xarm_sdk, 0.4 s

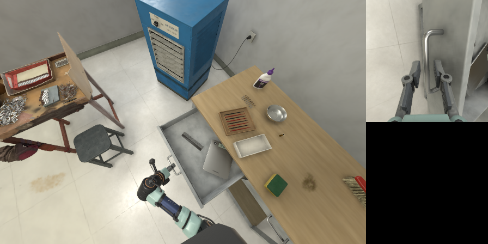R 294 36 59, 21 -51 -83, 8 -84 53, 25. Base. Camera 251 -24 868, 33 -15 -93, -43 -90 0
arm.set_servo_cartesian([294.4, 36.3, 58.6, 147.4, -7.7, 10.4])
arm.set_gripper_position(222)
base.move(0.0, 0.0, 0.0)

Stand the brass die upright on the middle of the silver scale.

arm.set_servo_cartesian([288.0, 48.6, 122.3, 148.4, -10.3, 7.3])
arm.set_gripper_position(302)
base.move(0.0, -0.1, 0.0)
